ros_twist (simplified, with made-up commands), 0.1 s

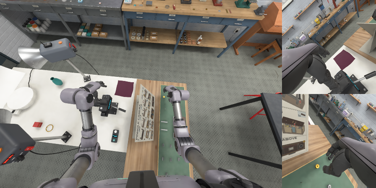R 527 -258 120, 0 0 -100, 94 35 0, 33, tips 14 23 124, 23 71 125, 5 71 125, -11 40 66, -27 38 59. L 481 270 320, 1 0 -100, -94 34 0, 96, tips 15 12 123, 26 -105 124, 5 -106 125, -16 -106 122, -40 -102 103. Base. Head -3 69. Camera 216 -3 940, 36 -2 -93, -5 -100 0

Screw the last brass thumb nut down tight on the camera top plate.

right_twist: {linear: {x: 0.009, y: 0.000, z: -0.149}, angular: {x: 0.00, y: 0.00, z: 0.00}}
right_gripper: {position: 0.033}
right_thumb: {thumb_x: 0.000, thumb_y: 0.000, thumb_z: 0.000}
right_index: {index_x: 0.000, index_y: 0.000, index_z: 0.000}
right_middle: {middle_x: 0.000, middle_y: 0.000, middle_z: 0.000}
right_ring: {ring_x: 0.000, ring_y: 0.000, ring_z: 0.000}
right_little: {little_x: 0.000, little_y: 0.000, little_z: 0.000}
left_twist: {linear: {x: 0.000, y: 0.000, z: 0.000}, angular: {x: 0.00, y: 0.00, z: 0.00}}
left_gripper: {position: 0.096}
left_thumb: {thumb_x: 0.000, thumb_y: 0.000, thumb_z: 0.000}
left_index: {index_x: 0.000, index_y: 0.000, index_z: 0.000}
left_middle: {middle_x: 0.000, middle_y: 0.000, middle_z: 0.000}
left_ring: {ring_x: 0.000, ring_y: 0.000, ring_z: 0.000}
left_little: {little_x: 0.000, little_y: 0.000, little_z: 0.000}
cmd_vel: {linear: {x: 0.000, y: 0.000}, angular: {z: 0.00}}
head: {pan: 0.00, tilt: 0.00}
